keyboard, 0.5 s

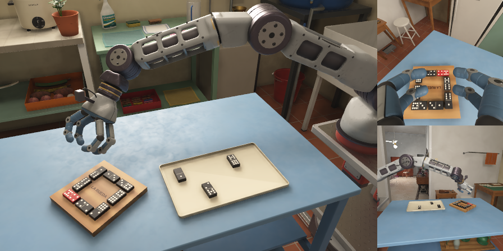R -282 486 591, -43 70 -57, -79 1 61, 45, tips 18 -31 131, 18 31 131, -18 31 131, -18 -31 131. Base. Camera 644, 0 57 82, 100 1 0

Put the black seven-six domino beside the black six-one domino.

esc
